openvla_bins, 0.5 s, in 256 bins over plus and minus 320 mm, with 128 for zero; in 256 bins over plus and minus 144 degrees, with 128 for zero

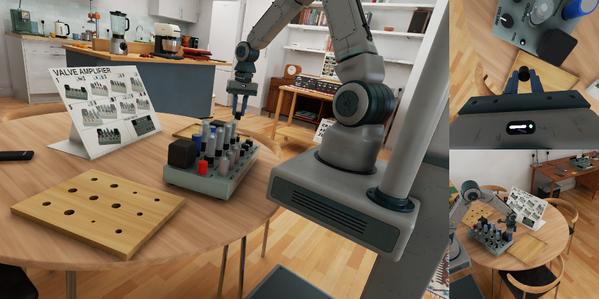R 54 -145 1074, -13 93 35, -98 -6 -21, 24. Base. Camera 1128, 13 -93 -35

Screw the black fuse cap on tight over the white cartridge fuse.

130 143 113 130 112 122 2 128 128 128
